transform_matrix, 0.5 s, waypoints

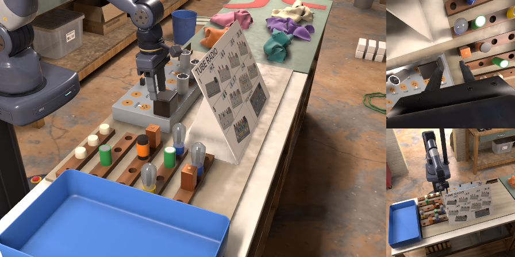R 535 72 178, 11 2 -99, 12 -99 -1, 45. Base. Camera 1073 -789 750, -36 74 -57, 89 46 4
matrix: 0.986 0.119 0.114 0.535 0.117 -0.993 0.023 0.072 0.116 -0.009 -0.993 0.178; gripper: 0.045
base: 0.000 0.000 0.000

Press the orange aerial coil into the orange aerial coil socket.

matrix: 0.993 0.119 0.002 0.554 0.119 -0.993 0.009 -0.043 0.003 -0.008 -1.000 0.131
